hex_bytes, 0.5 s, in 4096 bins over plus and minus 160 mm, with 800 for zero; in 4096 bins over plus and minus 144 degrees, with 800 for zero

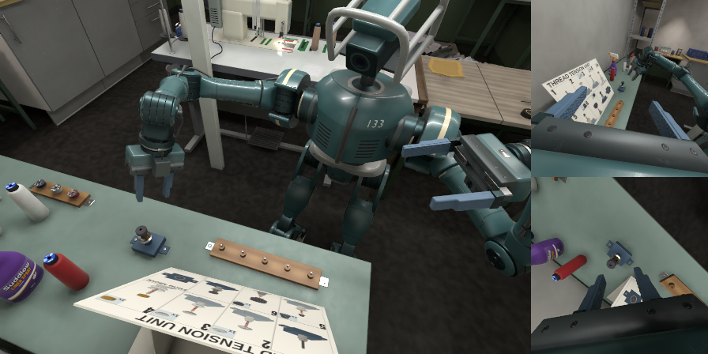R -254 503 399, -25 93 -28, 78 36 52, 50. L 259 309 292, -98 20 1, 2 7 100, 110. Base. Camera 1509, 2 74 67, 100 -2 0

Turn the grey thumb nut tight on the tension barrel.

done
